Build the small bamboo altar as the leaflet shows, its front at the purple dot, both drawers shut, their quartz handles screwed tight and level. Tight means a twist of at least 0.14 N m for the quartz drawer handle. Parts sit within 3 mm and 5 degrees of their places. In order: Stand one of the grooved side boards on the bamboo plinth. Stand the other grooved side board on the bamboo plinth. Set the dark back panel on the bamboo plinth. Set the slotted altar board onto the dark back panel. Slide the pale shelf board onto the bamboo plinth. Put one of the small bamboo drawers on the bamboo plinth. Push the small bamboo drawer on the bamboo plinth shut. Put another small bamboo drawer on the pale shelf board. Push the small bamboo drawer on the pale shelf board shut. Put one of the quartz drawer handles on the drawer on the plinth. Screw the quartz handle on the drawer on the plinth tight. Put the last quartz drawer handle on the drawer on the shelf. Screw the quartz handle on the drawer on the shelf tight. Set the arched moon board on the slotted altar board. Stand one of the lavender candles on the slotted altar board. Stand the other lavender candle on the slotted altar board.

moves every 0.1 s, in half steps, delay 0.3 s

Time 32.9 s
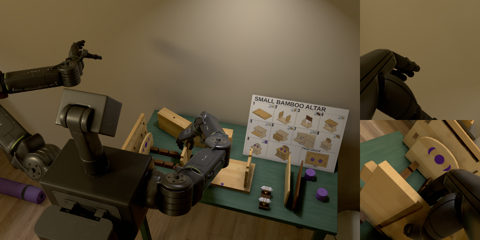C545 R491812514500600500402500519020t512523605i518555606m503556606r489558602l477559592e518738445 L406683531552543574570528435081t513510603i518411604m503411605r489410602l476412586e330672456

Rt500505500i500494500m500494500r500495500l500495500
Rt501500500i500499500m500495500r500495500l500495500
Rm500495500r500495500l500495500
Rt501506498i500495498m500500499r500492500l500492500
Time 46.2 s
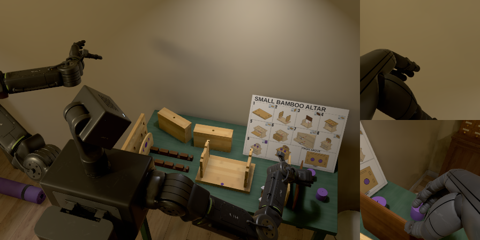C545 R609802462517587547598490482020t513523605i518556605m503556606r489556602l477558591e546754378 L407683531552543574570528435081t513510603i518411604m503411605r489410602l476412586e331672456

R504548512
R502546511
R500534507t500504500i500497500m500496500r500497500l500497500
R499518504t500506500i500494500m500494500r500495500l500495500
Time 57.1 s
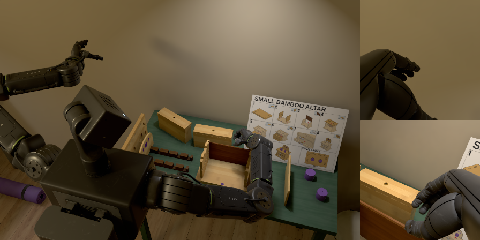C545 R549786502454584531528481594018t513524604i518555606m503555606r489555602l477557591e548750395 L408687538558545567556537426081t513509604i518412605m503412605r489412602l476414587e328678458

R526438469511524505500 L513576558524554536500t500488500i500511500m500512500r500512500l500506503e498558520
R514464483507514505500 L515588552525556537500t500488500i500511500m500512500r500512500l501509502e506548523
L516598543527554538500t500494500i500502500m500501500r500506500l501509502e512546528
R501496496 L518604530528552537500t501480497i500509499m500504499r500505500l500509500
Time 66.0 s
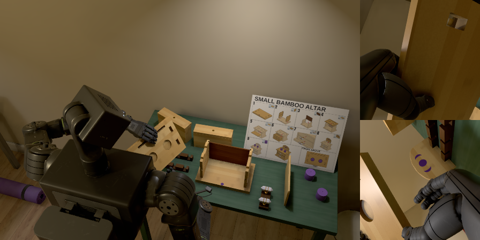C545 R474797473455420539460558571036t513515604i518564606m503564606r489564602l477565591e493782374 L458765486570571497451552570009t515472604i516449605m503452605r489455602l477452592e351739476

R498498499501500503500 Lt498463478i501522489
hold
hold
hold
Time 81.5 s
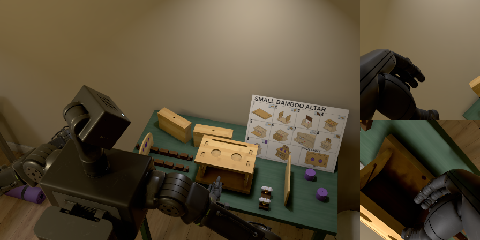C545 R524803460529482594509598516038t513514604i518564605m503564605r490565602l477567592e547751367 L405771525543571556457571444043t512489604i518433605m503433605r490433602l476431592e325751433

hold
B500500499
B500500489
B500500472
R501500498 B501501456
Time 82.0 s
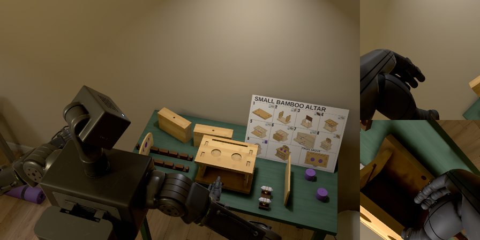C545 R524804460530482594509598516038t513514604i518564605m503564605r490565602l477567592e547750367 L405771525543571556457571444043t512489604i518433605m503433605r490433602l476431592e325751433

B501501446
B501500445
B501500453
B501500469
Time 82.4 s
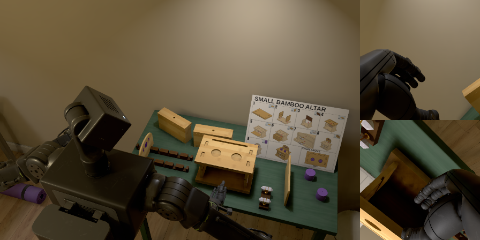C545 R531804451539482591510598515038t513514604i518564605m503564605r490565602l477567592e544750354 L418771527548571551452571448043t512489604i518433605m503433605r490433602l476431592e332751445

B500500487
hold
hold
hold
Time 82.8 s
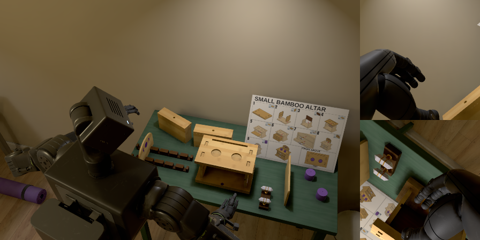C545 R539804438549482585512598514038t513514604i518564605m503564605r490565602l477567592e541750343 L436771527554571545446570454043t512489604i518433605m503433605r490433602l476431592e339751455

hold
R503498499
R509494504501492498500
R521490513501482498500t500503500i500497500m501498500r500497500l500497500
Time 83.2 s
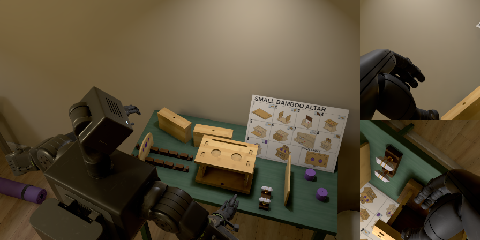C545 R539804438549482585512598514038t513514604i518564605m503564605r490565602l477567592e541750343 L436771527554571545446571454043t512489604i518433605m503433605r490433602l476431592e338751455

R541482526502468494500t500506500i500495500m501495500r500495500l500495500
R561472536500456489500i500495500r500494500l500495500
R581464540495446481500t500504500i500495500m500495500r500495500l500495500
R596458541487440473500t500501500i500499500m500499500l500496500
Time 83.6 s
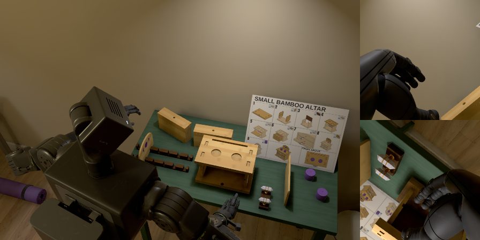C545 R541803440543481588512598515035t513515604i518563605m503563605r490563603l477565592e544747343 L436771527554571545446571454043t512489604i518433605m503433605r490433602l476431592e338751455

R602456537479440466500t500504500i500497500m500499500
R603458533475442460500t500501500i500498500m500498500
R599460532471448456500t500503500m500499500
R594464530469452455500t501511497i500494498m500496499
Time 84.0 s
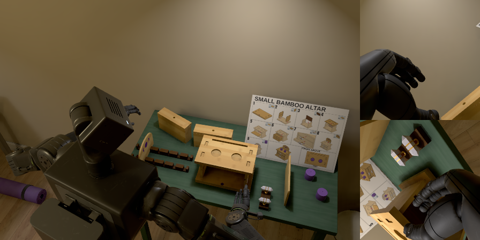C545 R554796448510482598519597516026t513520604i518558605m504559605r490558602l477559592e550735344 L436771527554571545446571454043t512489604i518433605m503433605r490433602l476431592e338751455

R588470527466456451500t500503500i500498500m500499500e524472542
R582478527462460450500t500498500i500502500e520484547
R577484527461464447500t499494502e517490552
R573488528460468445500
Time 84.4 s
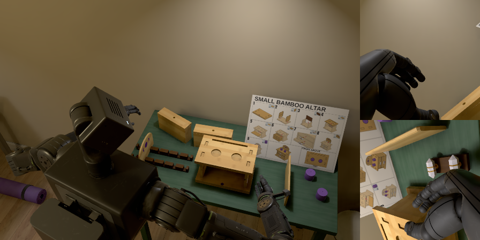C545 R571790454475501597540591509015t513527603i518554604m504556605r490557602l477559592e555729349 L436771527554571545446570454043t512489604i518433605m503433605r490433602l476431592e338751455

R564494528460472445500
R557500530458476444500
R548506530456478443500
R544512531456480443500
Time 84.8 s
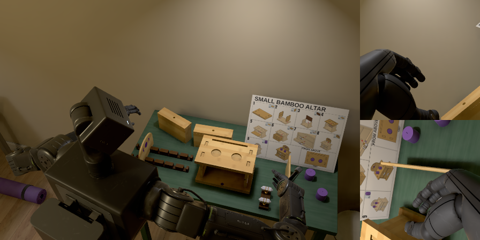C545 R584789459460534585566575502022t512522605i518557605m504556605r490557602l477559592e557728359 L436771527554571545446570454043t512489604i518433605m503433605r490433602l476431592e338751455

R537518532456484443500
R530524532454486443500
R523528533454488444500
R517532533455492447500
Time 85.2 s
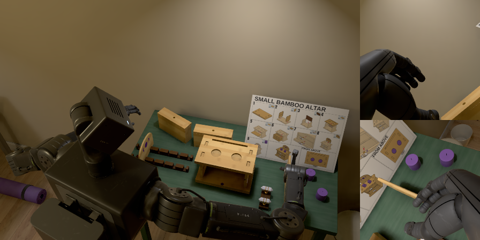C545 R593792464466567566588548496022t512522605i518557605m504556605r490557602l477559592e558729370 L436771527554571545446570454043t512489604i518433605m503433605r490433602l476431592e338751455

R511534531459494453500
R507532526465496460500
R502526520472498469500
R499520513480500479500
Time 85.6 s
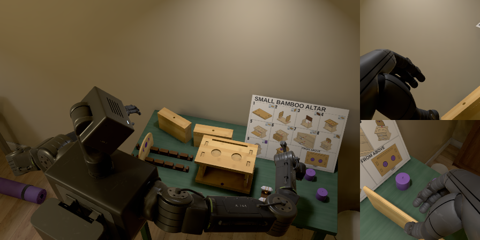C545 R599798468489590542599515494022t512522605i518557605m504556605r490557602l477559592e556732385 L436771527554571545446570454043t512489604i518433605m503433605r490433602l476431592e338751455

R497512507489500489500
hold
hold
hold
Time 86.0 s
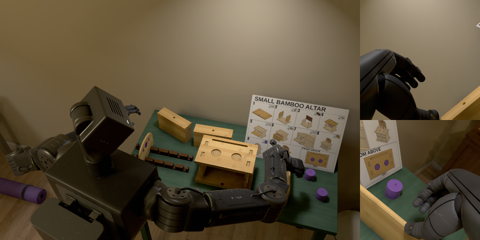C545 R601802471505596526600496494022t512522605i518557605m504556605r490557602l477559592e553735393 L436771527554571545446570454043t512489604i518433605m503433605r490433602l476431592e338751455

R496506498
R496512500e496500509
R496524500
R497534503
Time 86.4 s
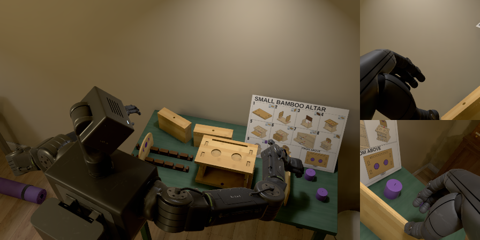C545 R601803472506597525600495494022t512522605i518557605m504556605r490557602l477559592e552735394 L436771527554571545446571454043t512489604i518433605m503433605r490433602l476431592e338751455

R498548504
R500556504
R498548504
R498534504t500505499i500499500m500498500r500497500l500497500
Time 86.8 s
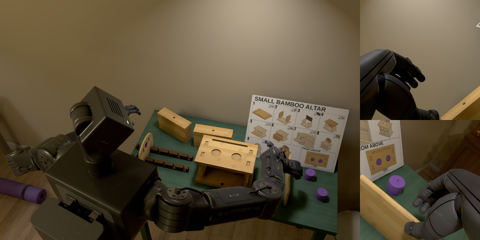C545 R601808472506597525600495494022t512522605i518557605m504556605r490557602l477559592e551737397 L436771527554571545446570454043t512489604i518433605m503433605r490433602l476431592e338751455

R497518501t500507499i500496500m500496500r500494500l500495500
R499510497m500496500l500495500
R499504497t500504500i500496500m500496500r500494500l500495500
R501502498t500503500i500496500m500496500r500494500l500495500
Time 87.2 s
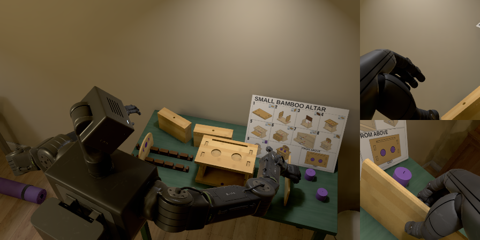C545 R601816473506597525600495494017t512525604i518556605m504554605r490555603l477556592e547741401 L436771527554571545446570454043t512489604i518433605m503433605r490433602l476431592e338751455

Rt500503500i500496500m500496500r500494500l500495500
Rt500503500i500496500m500495500r500494499l500495500
Rt500504500i500496500m500495500r500495499l500495500
Rt500499500i500501500m500495500l500495500
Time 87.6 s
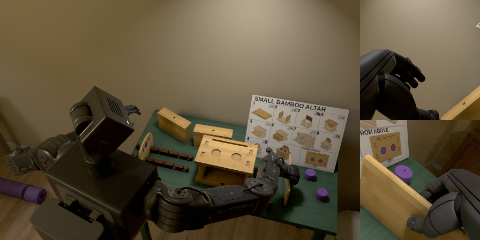C545 R601817473506597525600495494007t513530604i518551605m504549605r490547603l477550592e546742402 L436771527554571545446571454043t512489604i518433605m503433605r490433602l476431592e338751455

Rt500503499i500499500m500500499r500499500l500498500
Rt501509497i500497499m500500499
Rt501515495i500493498m500499499
Rm500497498r500498499
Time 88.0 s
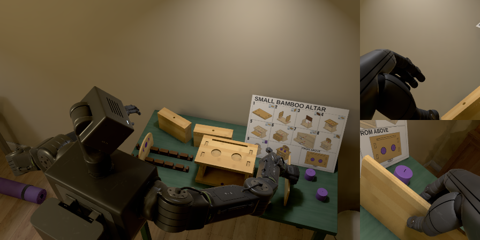C545 R601817473506597525600495494006t513529605i518550605m504547605r490544602l477544592e546742402 L436771527554571545446571454043t512489604i518433605m503433605r490433602l476431592e338751455

Ri499493497m500496498
Ri499492497l500499500
hold
Ri500493498
hold
R499496497
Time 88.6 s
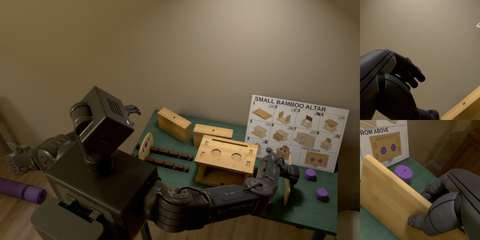C545 R601817473506597525600495494003t513532604i518549605m504547605r489544602l477544592e546742402 L436771527554571545446571454043t512489604i518433605m503433605r490433602l476431592e338751455

R499488497
R499476497
R499458497
R496444498502498501500
R497436497509498510500
R496438494516498524500e530464458
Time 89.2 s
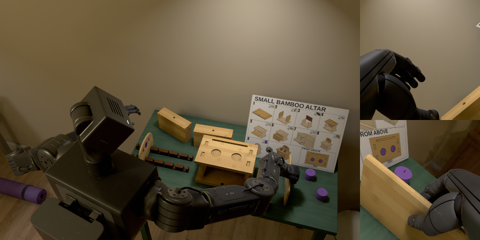C545 R601814473506597525600495494004t513532604i518549605m504547605r489544602l477544592e548740400 L436771527554571545446570454043t512489604i518433605m503433605r490433602l476431592e338751455

R494446489524498538500e530466454
R491454485531496547500
R489462480536498554500
R485468472539502559500
